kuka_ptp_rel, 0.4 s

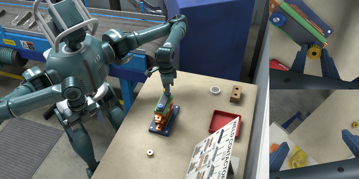R joints 127 42 -99 107 -59 97 -115, 385 -158 277, 0 0 -100, 0 100 0, 110. L joints 111 67 -96 125 -75 97 -64, 354 266 171, 0 0 -100, -85 52 0, 28. Torso joints 366. Base. Camera 1063 -327 1076, -62 37 -69, 59 80 -11

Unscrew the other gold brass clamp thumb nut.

R: PTP_REL {A1 -0.10, A2 0.03, A3 -0.06, A4 0.03, A5 -0.09, A6 -0.09, A7 -0.04}
L: PTP_REL {A1 2.42, A2 -0.25, A3 -2.91, A4 -0.01, A5 0.29, A6 -1.06, A7 50.44}
L: GRIP(0.0)
